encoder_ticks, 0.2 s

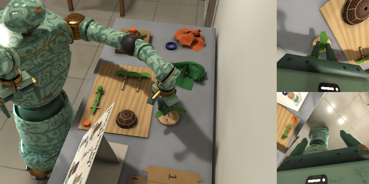R joints 146 44 -87 114 -102 131 -153, 431 -180 234, 0 0 -100, 0 -100 0, 110. L joints 111 22 -71 45 127 -135 -27, 706 258 87, -3 1 -100, -99 15 3, 22. Torso joints 138. Base. Camera 1206 -338 1047, -50 45 -74, 68 74 0
3704,2553,1056,3347,889,3537,311,110,3308,2296,1244,2556,3492,514,1742,22,138,0,0,2048

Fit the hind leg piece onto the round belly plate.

3703,2552,1057,3346,890,3537,312,110,3291,2245,1261,2455,3391,588,1654,0,138,0,0,2048
